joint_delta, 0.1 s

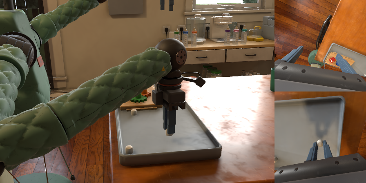R joints -24 78 38 120 86 -107 23, 523 -628 68, 0 -1 -100, 1 -100 1, 19. L joints 117 31 -92 88 -67 103 -121, 786 88 367, 0 0 -100, 0 -100 0, 110. Torso joints 444. Camera 253 -1308 420, 24 92 -32, 96 -26 -3

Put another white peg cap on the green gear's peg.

R500539485541540529568481 L500499500499500501500500 T499
